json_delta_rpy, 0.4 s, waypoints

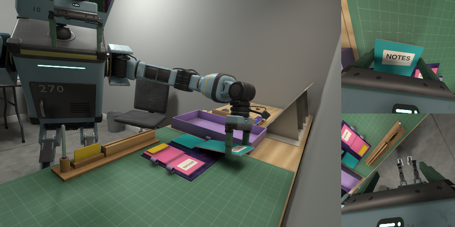R 427 66 358, 0 0 -100, 0 -100 0, 110. L 621 579 56, 26 -10 -96, 33 -93 19, 108. Base. Camera 1132 83 359, -88 39 -28, 38 92 10

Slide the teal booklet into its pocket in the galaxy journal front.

{"right": {"position": {"x": -0.2, "y": -0.3, "z": 0.1}}, "left": {"position": {"x": 1.4, "y": 8.0, "z": -4.7}, "rotation": {"roll": 0.5, "pitch": 0.5, "yaw": 0.2}, "grip": 0.91}, "base": {"forward": -0.2, "left": 0.1, "turn_left": 0.0}}
